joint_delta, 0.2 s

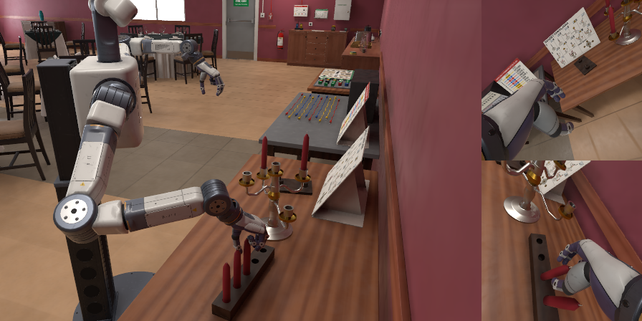R joints -23 51 23 110 64 -61 -15, 423 -459 125, 0 0 -100, 97 26 0, 36, tips 15 22 124, 23 73 125, 7 73 125, -10 40 66, -21 39 60. L joints 38 105 -32 120 106 -54 -4, 429 400 373, 0 0 -100, -91 42 0, 55, tips 15 -12 125, 24 -82 125, 6 -82 126, -10 -40 66, -21 -39 59. Torso joints 719. Base. Camera 223 -1291 769, 19 90 -40, 98 -20 2

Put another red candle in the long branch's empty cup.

R500500500500500500500492t500504500i500495500m500495500r500500500l500500500 L500500500500500500500501t500500500r500500500l500500499 B500500500
